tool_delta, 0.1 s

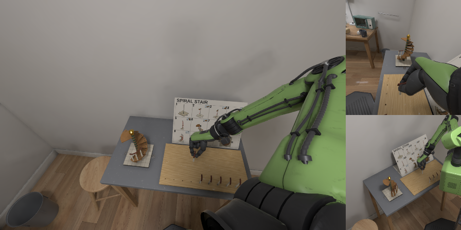R 99 583 316, -15 92 -36, -87 5 49, 0, tips 15 37 124, 16 53 126, 7 44 65, -10 41 59. Base. Head -29 46. Camera 788, 0 72 70, 100 0 0

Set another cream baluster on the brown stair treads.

R470518477490503523500t501507498i501493498m500500500r500500500 B500500500
